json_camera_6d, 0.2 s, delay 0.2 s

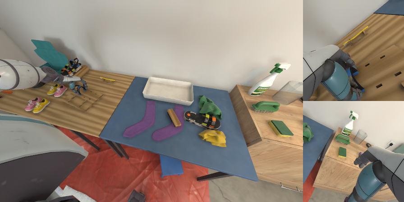R 698 241 225, 0 66 75, 48 -66 58, 119, tips 21 -14 152, 30 130 154, 6 130 155. L -623 -99 895, 0 66 75, -41 69 -60, 55, tips 21 -20 153, 34 -96 154, 9 -95 154. Base. Head 29 49. Camera 658, 0 -66 -75
{"right": {"position": [0.698, 0.241, 0.225], "rotation": [-0.879, -0.358, 0.316, 0.477, -0.661, 0.579], "gripper": 0.119, "thumb": [0.021, -0.014, 0.152], "index": [0.030, 0.130, 0.154], "middle": [0.006, 0.130, 0.155]}, "left": {"position": [-0.623, -0.099, 0.895], "rotation": [0.913, 0.304, -0.271, -0.407, 0.686, -0.603], "gripper": 0.055, "thumb": [0.021, -0.020, 0.153], "index": [0.034, -0.096, 0.154], "middle": [0.009, -0.095, 0.154]}, "base": [0.000, 0.000, 0.000], "head": [0.498, 0.850]}

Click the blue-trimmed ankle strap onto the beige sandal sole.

{"right": {"position": [0.698, 0.241, 0.225], "rotation": [-0.879, -0.358, 0.315, 0.477, -0.661, 0.579], "gripper": 0.119, "thumb": [0.021, -0.014, 0.152], "index": [0.030, 0.130, 0.154], "middle": [0.006, 0.130, 0.155]}, "left": {"position": [-0.598, -0.143, 0.862], "rotation": [0.913, 0.304, -0.271, -0.407, 0.686, -0.603], "gripper": 0.040, "thumb": [0.023, -0.043, 0.149], "index": [0.033, -0.083, 0.152], "middle": [0.009, -0.083, 0.152]}, "base": [0.000, 0.000, 0.000], "head": [0.501, 0.849]}
